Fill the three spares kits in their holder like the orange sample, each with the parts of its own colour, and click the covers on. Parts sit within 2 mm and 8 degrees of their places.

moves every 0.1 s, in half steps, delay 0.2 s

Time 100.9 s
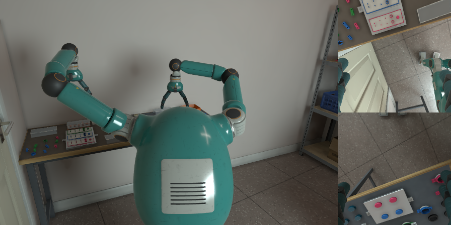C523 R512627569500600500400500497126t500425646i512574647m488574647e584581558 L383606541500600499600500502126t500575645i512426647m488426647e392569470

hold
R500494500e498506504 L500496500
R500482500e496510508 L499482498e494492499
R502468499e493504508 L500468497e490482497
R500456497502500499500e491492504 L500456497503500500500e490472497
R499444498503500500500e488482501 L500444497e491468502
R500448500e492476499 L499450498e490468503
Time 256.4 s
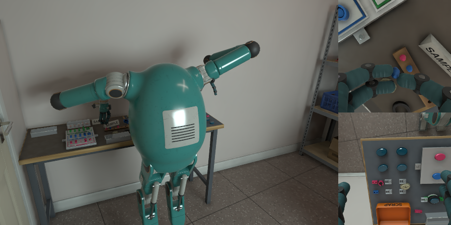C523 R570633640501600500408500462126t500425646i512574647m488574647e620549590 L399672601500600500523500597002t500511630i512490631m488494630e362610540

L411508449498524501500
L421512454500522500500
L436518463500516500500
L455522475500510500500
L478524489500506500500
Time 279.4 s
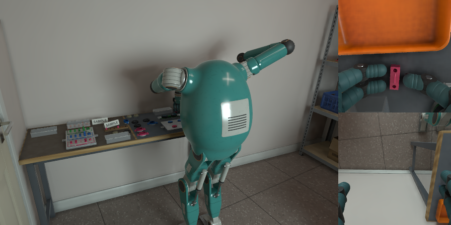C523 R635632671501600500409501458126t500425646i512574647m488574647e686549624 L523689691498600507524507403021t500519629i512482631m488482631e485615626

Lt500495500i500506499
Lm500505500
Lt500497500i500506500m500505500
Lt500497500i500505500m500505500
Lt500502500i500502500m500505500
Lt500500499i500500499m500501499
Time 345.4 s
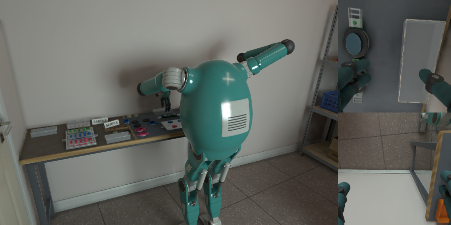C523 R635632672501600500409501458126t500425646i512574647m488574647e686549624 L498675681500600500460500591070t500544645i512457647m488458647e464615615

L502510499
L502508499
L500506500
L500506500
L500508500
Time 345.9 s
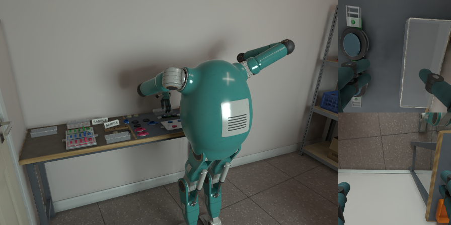C523 R635632672501600500409501458126t500425646i512574647m488574647e686549624 L499678680500600500460500591070t500544645i512457647m488458647e465617615

L500500500
hold
hold
hold
hold
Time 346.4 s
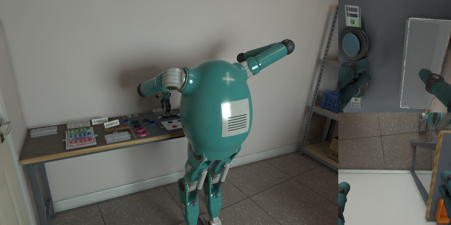C523 R635633671501600500409501458126t500425646i512574647m488574647e686549624 L499678680500600500460500591070t500544645i512457647m488458647e465617615

hold
L502502495
L505502490
L507502483t500499500
L508502480
L507502478
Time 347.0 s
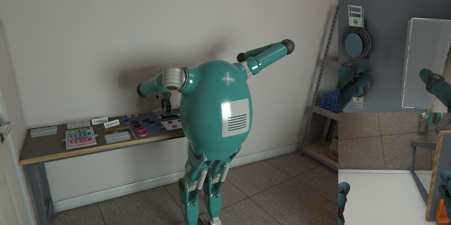C523 R635632672501600500409501458126t500425646i512574647m488574647e686549624 L499678679500600500460500591071t500545645i512457647m488458647e464617614

L509502478t500498500
L508502480
L507502483
L505498490t500497500
L501494497
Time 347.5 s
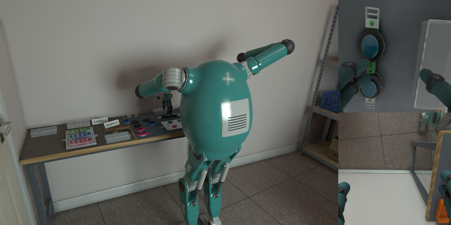C523 R635632672501600500409501458126t500425646i512574647m488574647e686549624 L502678674500600500460500591071t500545645i512457647m488458647e462619611

L488490508
L476486517t500500501
L466486525t500501500
L463490528
L468494524
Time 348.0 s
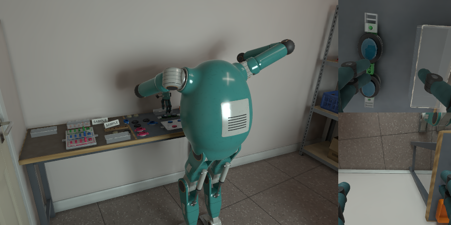C523 R635632672501600500409501458126t500425646i512574647m488574647e686549624 L499675675500600500460500592069t500543646i512457647m488458647e461617612

L476498517
L486498509
hold
hold
hold
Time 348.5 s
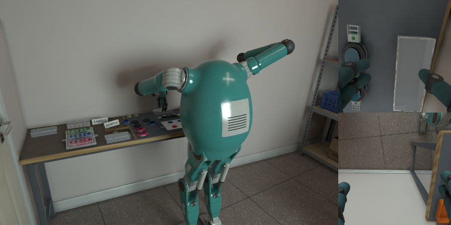C523 R635632672501600500409501458126t500425646i512574647m488574647e686549624 L492674680500600500460500591069t500544645i512457647m488458647e460614613

L503502501t500508500i500492500m500491500
L503502503t500517500i500483500m500483500
L506500504t500519500i500481500m500481500
L508500506
L508502506
L509502507
L509502507
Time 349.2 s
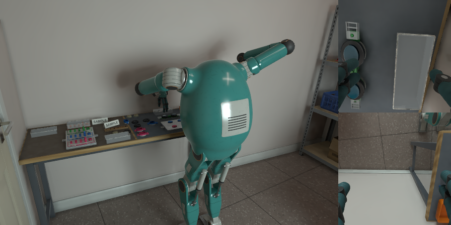C523 R635632672501600500409501458126t500425646i512574647m488574647e686549624 L493674681500600500460500591106t500562646i512439647m488439647e462614614

L509502507
L509502507
L508502506
L508504506
L506504506
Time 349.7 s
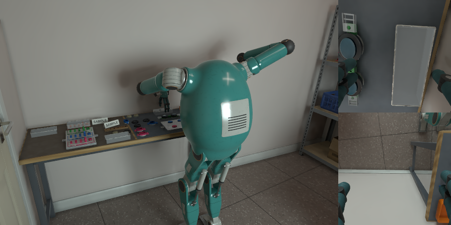C523 R635632672501600500409501458126t500425646i512574647m488574647e686549624 L496675683500600500460500591109t500564646i512437647m488437647e464614616

L504504505
L503506503
L503508501
L500508500
L500508500
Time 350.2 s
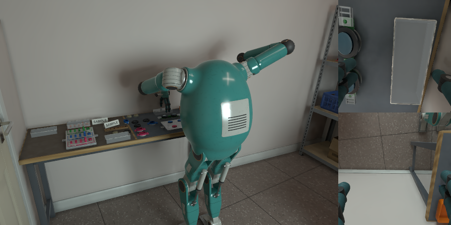C523 R635632672501600500409501458126t500425646i512574647m488574647e686549624 L497676684500600500460500591110t500564646i512437647m488437647e466614617

L500508500
L500510500
L500510500
L500510500
L500510500
